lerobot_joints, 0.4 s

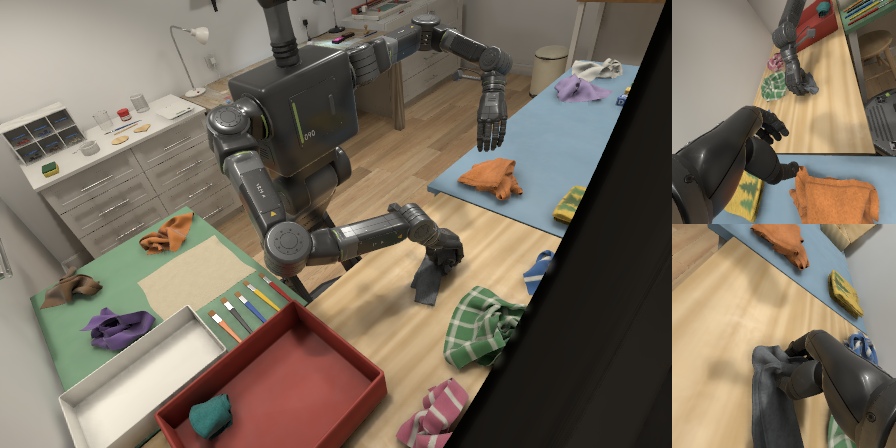R joints 60 18 -89 87 67 -47 -10, 402 60 815, -1 -7 -100, 20 98 -7, 6, tips 16 39 122, 21 60 124, 4 61 124, -12 59 122, -28 61 109. L joints 103 97 -111 113 120 -56 -58, 331 374 1003, 4 -7 -100, -47 88 -8, 44, tips 15 -17 124, 21 -76 126, 4 -77 125, -13 -77 122, -28 -79 109. Torso joints 358. Base. Camera 843 -561 1619, -63 44 -64, 68 72 -17
{"right_j1.pos": 59.8, "right_j2.pos": 18.4, "right_j3.pos": -89.2, "right_j4.pos": 87.1, "right_j5.pos": 66.5, "right_j6.pos": -47.2, "right_j7.pos": -9.6, "right_grip.pos": 7, "right_thumb_x.pos": 16.1, "right_thumb_y.pos": 39.1, "right_thumb_z.pos": 121.8, "right_index_x.pos": 20.8, "right_index_y.pos": 60.0, "right_index_z.pos": 124.2, "right_middle_x.pos": 4.0, "right_middle_y.pos": 61.0, "right_middle_z.pos": 124.0, "right_ring_x.pos": -12.2, "right_ring_y.pos": 59.1, "right_ring_z.pos": 122.0, "right_little_x.pos": -27.7, "right_little_y.pos": 60.8, "right_little_z.pos": 109.2, "left_j1.pos": 102.7, "left_j2.pos": 96.8, "left_j3.pos": -110.6, "left_j4.pos": 112.6, "left_j5.pos": 120.1, "left_j6.pos": -56.1, "left_j7.pos": -58.3, "left_grip.pos": 46, "left_thumb_x.pos": 15.0, "left_thumb_y.pos": -17.1, "left_thumb_z.pos": 124.5, "left_index_x.pos": 21.2, "left_index_y.pos": -76.1, "left_index_z.pos": 125.5, "left_middle_x.pos": 4.0, "left_middle_y.pos": -76.6, "left_middle_z.pos": 125.4, "left_ring_x.pos": -12.6, "left_ring_y.pos": -76.8, "left_ring_z.pos": 121.5, "left_little_x.pos": -27.6, "left_little_y.pos": -78.7, "left_little_z.pos": 109.1, "t1.pos": 358.4, "forward.pos": 0.0, "left.pos": 0.0, "turn_left.pos": 0.0}

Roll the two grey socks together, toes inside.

{"right_j1.pos": 62.4, "right_j2.pos": 14.6, "right_j3.pos": -90.3, "right_j4.pos": 84.8, "right_j5.pos": 66.4, "right_j6.pos": -53.4, "right_j7.pos": -6.8, "right_grip.pos": 0, "right_thumb_x.pos": 17.0, "right_thumb_y.pos": 48.5, "right_thumb_z.pos": 119.1, "right_index_x.pos": 20.8, "right_index_y.pos": 53.0, "right_index_z.pos": 122.7, "right_middle_x.pos": 3.9, "right_middle_y.pos": 56.9, "right_middle_z.pos": 123.3, "right_ring_x.pos": -12.2, "right_ring_y.pos": 56.2, "right_ring_z.pos": 121.1, "right_little_x.pos": -27.7, "right_little_y.pos": 58.5, "right_little_z.pos": 109.2, "left_j1.pos": 102.7, "left_j2.pos": 96.8, "left_j3.pos": -110.6, "left_j4.pos": 112.6, "left_j5.pos": 120.1, "left_j6.pos": -56.1, "left_j7.pos": -58.3, "left_grip.pos": 46, "left_thumb_x.pos": 15.0, "left_thumb_y.pos": -17.0, "left_thumb_z.pos": 124.5, "left_index_x.pos": 21.1, "left_index_y.pos": -76.2, "left_index_z.pos": 125.5, "left_middle_x.pos": 4.0, "left_middle_y.pos": -76.7, "left_middle_z.pos": 125.3, "left_ring_x.pos": -12.5, "left_ring_y.pos": -77.2, "left_ring_z.pos": 121.5, "left_little_x.pos": -27.6, "left_little_y.pos": -79.1, "left_little_z.pos": 109.0, "t1.pos": 358.4, "forward.pos": -0.1, "left.pos": 0.0, "turn_left.pos": 0.0}
